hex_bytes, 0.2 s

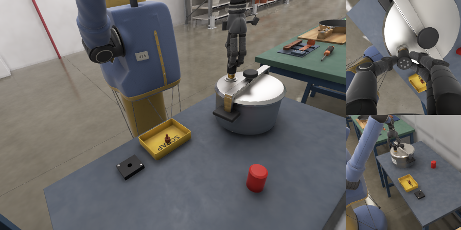R 216 311 763, -1 100 -4, 4 -4 -100, 26, tips 0 -24 175, 15 23 177, -15 25 178. Base. Camera 1322, -6 59 80, 99 10 0

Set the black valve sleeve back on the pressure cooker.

80B7F588F800800800EE8800800800800800800800800800800800800
